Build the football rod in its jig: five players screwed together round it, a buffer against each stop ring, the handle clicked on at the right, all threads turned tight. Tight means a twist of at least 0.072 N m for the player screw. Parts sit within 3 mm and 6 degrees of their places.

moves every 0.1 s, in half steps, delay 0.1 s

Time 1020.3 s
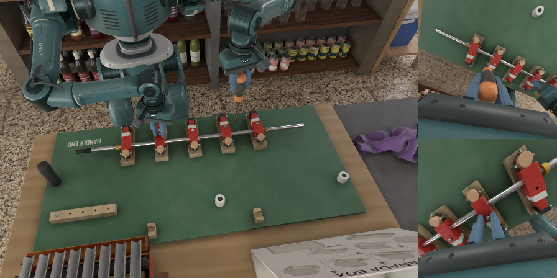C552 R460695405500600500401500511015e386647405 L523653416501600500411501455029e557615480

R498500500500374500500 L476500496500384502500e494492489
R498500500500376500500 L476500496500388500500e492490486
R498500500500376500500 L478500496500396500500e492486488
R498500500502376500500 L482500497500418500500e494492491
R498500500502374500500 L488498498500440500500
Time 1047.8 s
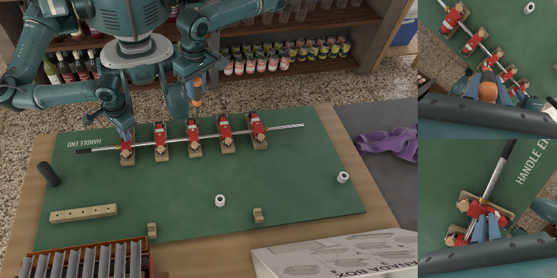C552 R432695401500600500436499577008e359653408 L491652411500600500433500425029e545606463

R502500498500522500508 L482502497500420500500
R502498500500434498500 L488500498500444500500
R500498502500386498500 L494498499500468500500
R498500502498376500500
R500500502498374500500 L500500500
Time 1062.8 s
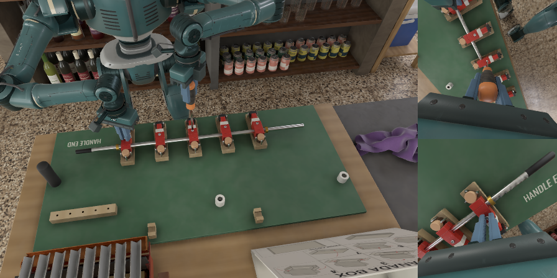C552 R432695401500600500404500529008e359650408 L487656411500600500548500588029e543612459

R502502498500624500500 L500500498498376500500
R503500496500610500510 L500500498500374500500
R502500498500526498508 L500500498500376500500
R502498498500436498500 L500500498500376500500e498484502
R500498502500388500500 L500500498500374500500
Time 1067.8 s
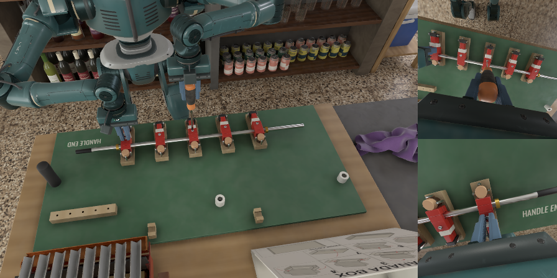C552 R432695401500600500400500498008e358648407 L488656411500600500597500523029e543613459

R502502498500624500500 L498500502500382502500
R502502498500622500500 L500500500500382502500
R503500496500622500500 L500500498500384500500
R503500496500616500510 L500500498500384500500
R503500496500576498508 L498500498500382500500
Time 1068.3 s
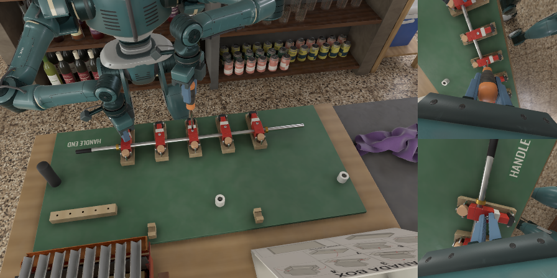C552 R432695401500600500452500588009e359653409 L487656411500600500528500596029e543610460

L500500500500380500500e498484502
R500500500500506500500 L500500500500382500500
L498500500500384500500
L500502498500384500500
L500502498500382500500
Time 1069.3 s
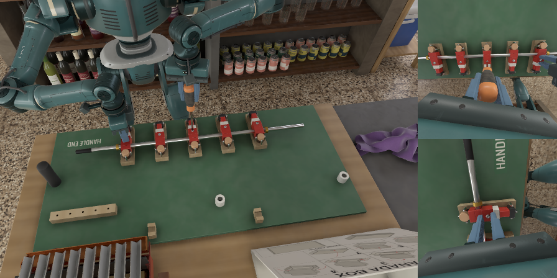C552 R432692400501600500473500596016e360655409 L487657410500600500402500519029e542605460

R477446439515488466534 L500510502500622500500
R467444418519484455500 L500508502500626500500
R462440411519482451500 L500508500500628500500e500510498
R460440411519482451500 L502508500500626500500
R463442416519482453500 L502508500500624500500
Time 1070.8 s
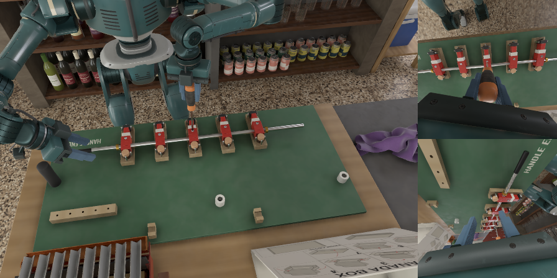C552 R419668370554579529452500588050e346648411 L488657411500600500597500475029e543613459

hold
hold
L500496500500490502500
L498486500500474502500
L494474499500458500500
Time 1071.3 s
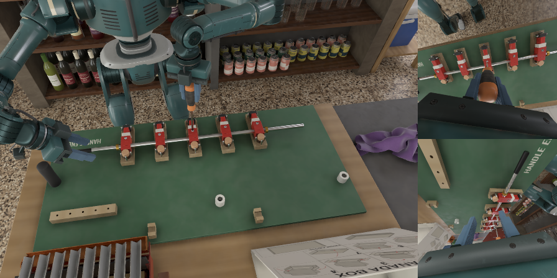C552 R419669370554579529452500588050e346648411 L488657411500600500597500475029e543613459

L488470498500442500500
L482478497500418500500
L480490496500398500500
L478498496500386500500e487482492
L476500496500384500500e485480491
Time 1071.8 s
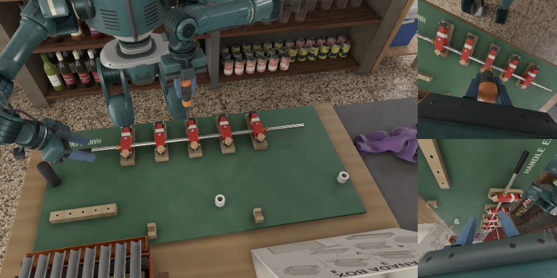C552 R419669370554579529452500588050e346648411 L484652410500600500591500542029e541610457

L474500495500382500500e485482491
L476502496500382500500e485484491
L476500496500384502500
L476500496500382502500
L476500496500382500500
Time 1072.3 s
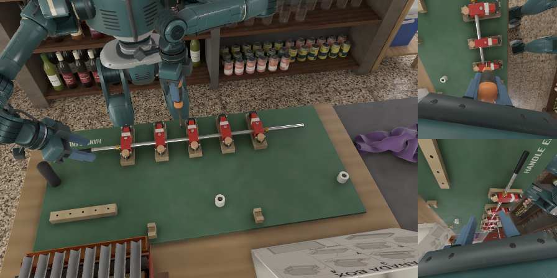C552 R419669370554579529452500588050e346648411 L478652409500600500509500600029e537605455

L476502498500384500500
L476502498500382500500
L476500496500382500500e479476492
L476500496500382500500
L474500495500384500500
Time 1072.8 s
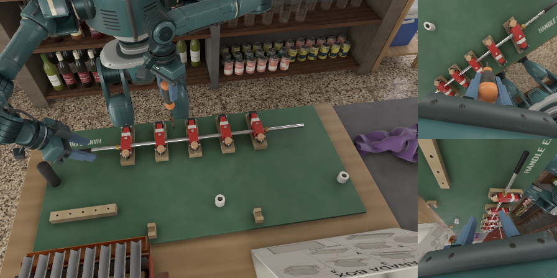C552 R419669370554579529452500588050e346648411 L472653408500600500418500557029e532601452

L476500496500384500500
L476500496500382500500
L476500496500382500500
L476502496500384500500e474474495
L476502496500386500500
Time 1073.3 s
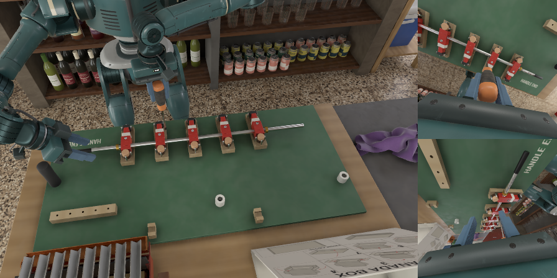C552 R419669370554579529452500588050e346648411 L465653406500600500409500458029e527596450

L476500496500392500500
L482500497500414500500
L488500498500440500500
L494500499500468500500
L498500500500488500500
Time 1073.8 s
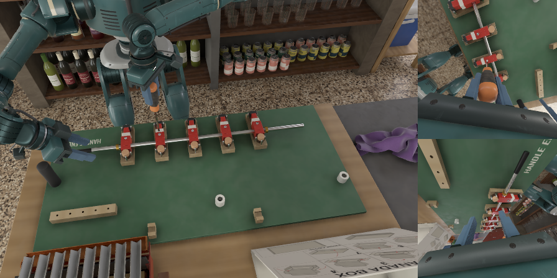C552 R419669370554579529452500588050e346648411 L461653406500600500464500407029e521591449

hold
hold
L500498500500500500500
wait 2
L500500500
hold
L500504500500510500500
L500508502500522500500
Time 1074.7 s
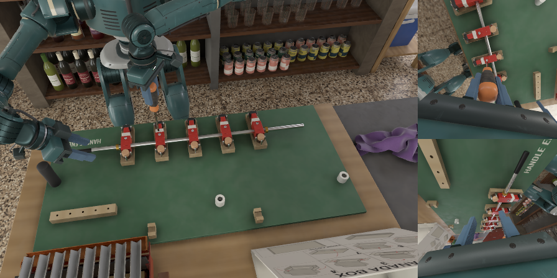C552 R419669370554579529452500588050e346648411 L461653406500600500466500406029e521591449

L500510502500528500500
L500510500500530500500
L500510500500530500500
L500512500500528500500
L500514502500518500500
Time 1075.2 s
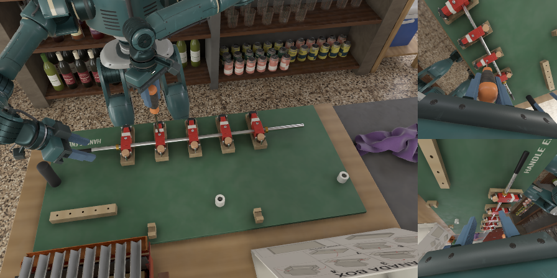C552 R419669370554579529452500588050e346648411 L460656406500600500443500418029e521593448

L500514502500514500500
L498510500500548502500
L498508500500590502500
L498508500500612500500
L498508500500618500500
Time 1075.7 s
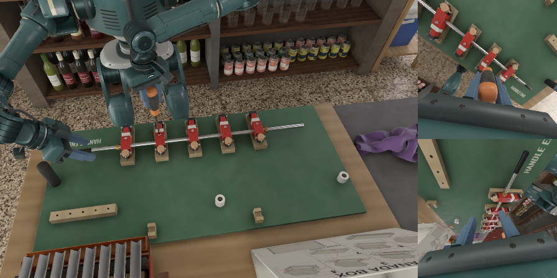C552 R419669370554579529452500588050e346648411 L460657406500600500412500453029e522596447

L498508500500618500500
L498508500502618502500e505516497
L500508502500622502500e505516497
L498508502500620500500
L498506502500620500500
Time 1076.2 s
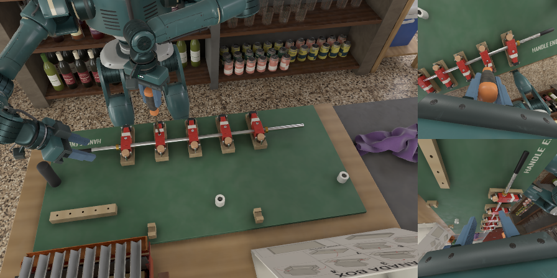C552 R419669370554579529452500588050e346648411 L460657406500600499415500553029e523601446

L500506500500620500500
L500506500500620502500
L500506500500612500500
L500506500500576500500
hold
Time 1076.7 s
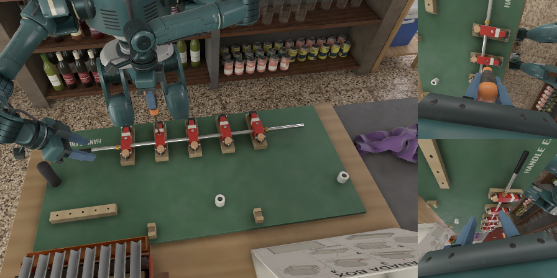C552 R419669370554579529452500588050e346648411 L460657406500600500499500600029e524605445

hold
hold
L500498500500488500500
L498488500500474500500
L494474499500462502500
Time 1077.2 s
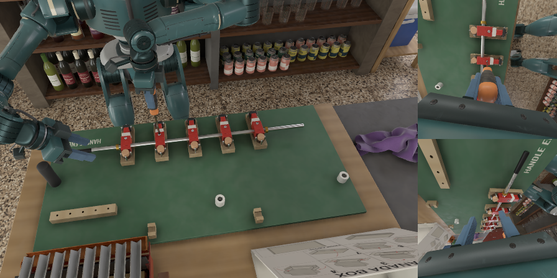C552 R419669370554579529452500588050e346648411 L460657406500600500499500600029e524606445

L486466497500452502500
L476476496500430500500
L467492494500408500500e467474492
L463500493500396500500e465474491
L463500493500390500500e463478491
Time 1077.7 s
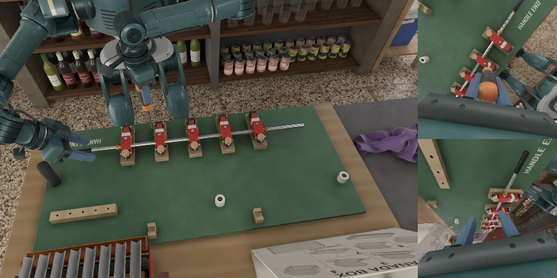C552 R419669370554579529452500588050e346648411 L454652405500600499441500581029e519601444

L462500495500390500500e463480491
L462502495500390500500e463482493
L463500493500388502500e462478495
L463502493500388502500
L463500493500388500500
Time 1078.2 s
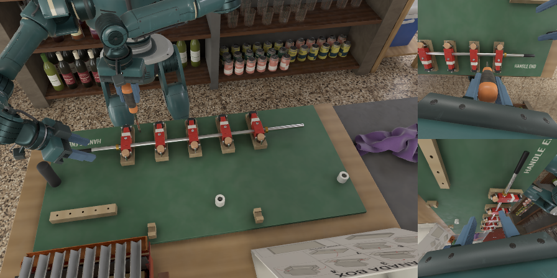C552 R419669370554579529452500588050e346648411 L446653404500600500400500505029e510595442

L461502493500390500500
L463502493500390500500
L465502493500398500500
L472500495500418500500
L480500496500444502500
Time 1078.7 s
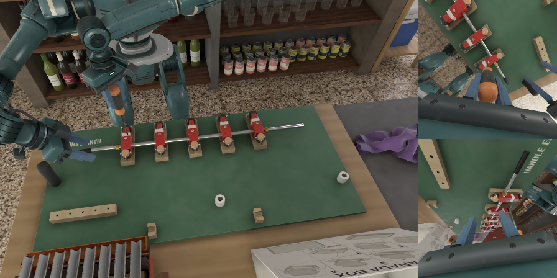C552 R419669370554579529452500588050e346648411 L435653402500600500446500416029e499591442

L492500499500470502500
L498500500
L500500500500498500500
hold
hold
hold
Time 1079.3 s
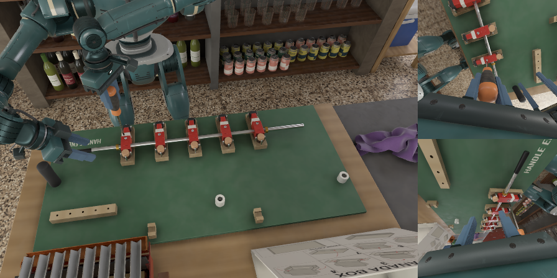C552 R419669370554579529452500588050e346648411 L433653401499600500463500407029e496590442

L500502500500512500500
L500506500500524498500
L500508500500532498500
L500508500500534500500
L500508500502534500500
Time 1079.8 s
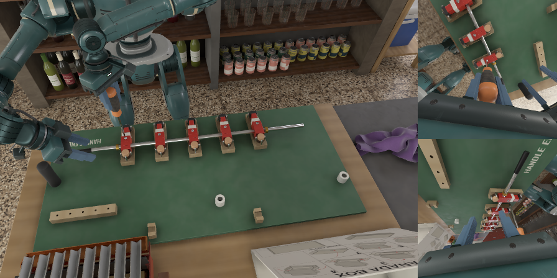C552 R419669370554579529452500588050e346648411 L433654401500600500447500415029e496591441

L500510500502532500500
L498514500500522500500
L500516502500518500500
L500510500500550500500
L498506502500590500500
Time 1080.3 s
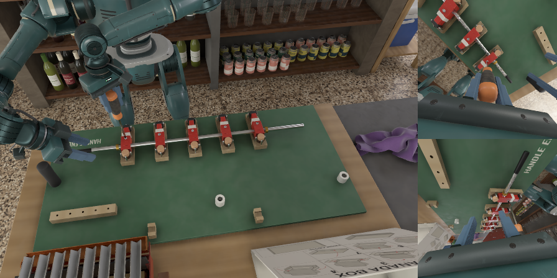C552 R419669370554579529452500588050e346648411 L433657401500600500428500430029e496594440

L498504500502612500500
L498504500502618500500
L500504500502618502500
L500504502500620502500
L500504502500620502500
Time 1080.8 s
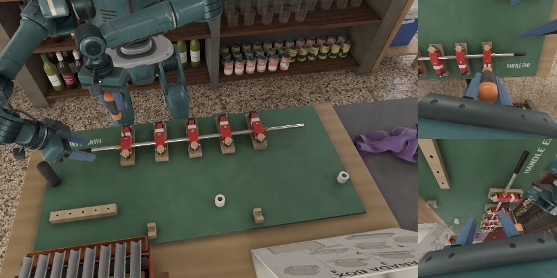C552 R419669370554579529452500588050e346648411 L433657401501600500401501512029e497599438

L498504502502620500500
L500504502502620500500
L500504502502620500500
L500504502502620502500
L500504500502612500500
